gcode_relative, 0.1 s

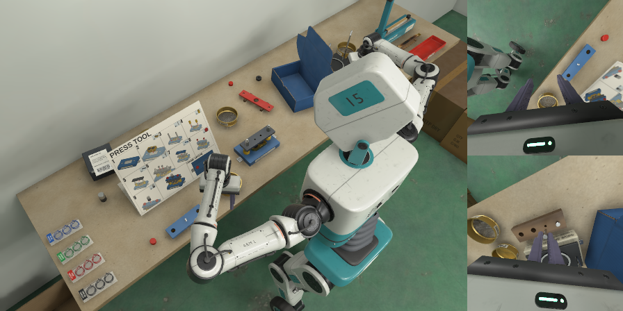R 480 -641 893, 18 -11 -98, 52 85 0, 13. L 321 322 980, 0 0 -100, 71 71 0, 64. Base. Camera -179 702 2172, 43 -38 -82, -65 -76 0

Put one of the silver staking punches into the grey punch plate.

T1 G91 G1 X-8.8 Y11.9 Z14.7 A0.0 B0.0 C0.0 S0.4
